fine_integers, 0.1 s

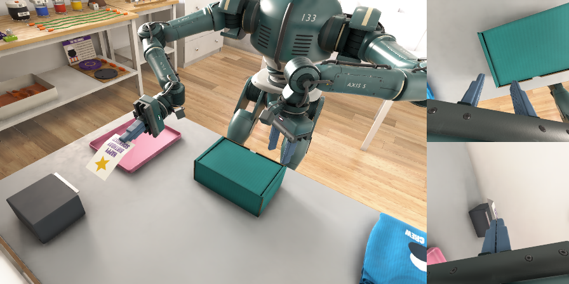R 658 -213 155, 98 -4 -20, 20 -3 98, 0. L 486 144 159, 3 1 -100, -58 -81 -2, 47. Base. Camera 1028 227 600, -69 -35 -63, -49 87 6
65756,-21254,15468,13989,13067,10954,0,48646,14365,15924,-29769,9549,-422,4690,0,0,0

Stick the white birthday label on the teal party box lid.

62795,-17058,15471,13996,13105,10971,0,49587,16273,16824,-30767,5860,-255,4190,1,-1,0
